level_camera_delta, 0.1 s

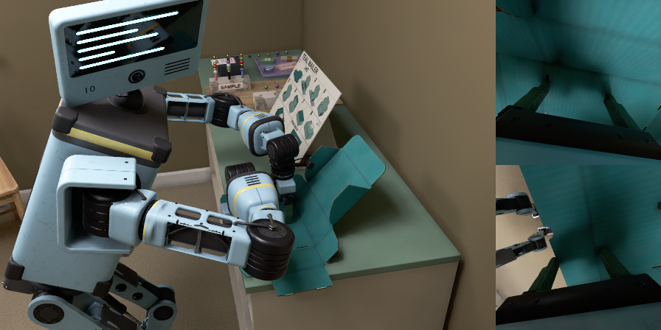R -50 903 1060, 0 100 0, 98 0 20, 76. L 66 903 1197, 1 100 0, 17 0 -98, 102. Base. Camera 918, -2 53 85, 100 5 0

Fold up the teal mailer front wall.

R507498499496501519497 L498508500500501501501 B500500500
